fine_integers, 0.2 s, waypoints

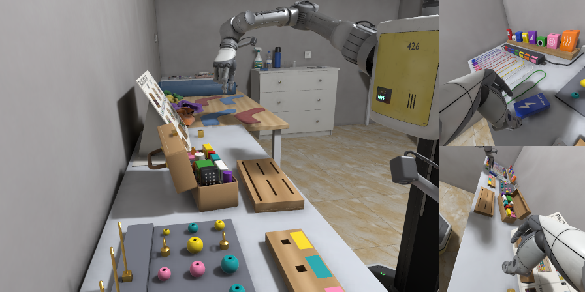R 504 -390 202, -1 0 -100, 50 87 0, 30, tips 13 19 134, 16 83 136, 7 47 80, -11 44 71. L 491 571 54, 29 -10 -95, -29 -96 1, 33, tips 13 -17 134, 16 -85 136, 6 -47 80, -11 -43 72. Base. Camera 698 730 354, -13 -94 -31, -99 15 -3
50433,-39039,20243,-8098,-30294,32,3002,1338,1891,13397,1631,8283,13566,707,4742,8012,-1066,4354,7121,49104,57103,5371,30148,-4486,4786,3343,1298,-1658,13423,1624,-8517,13567,622,-4726,8028,-1062,-4329,7152,0,0,0

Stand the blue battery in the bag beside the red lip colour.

50419,-39054,20244,-8096,-30292,17,3009,1336,1879,13397,1634,8322,13565,709,4743,8022,-1064,4354,7130,49228,57200,3950,30107,-4470,4784,3333,1234,-1677,13418,1612,-8554,13568,617,-4731,8042,-1059,-4332,7081,2,2,-2
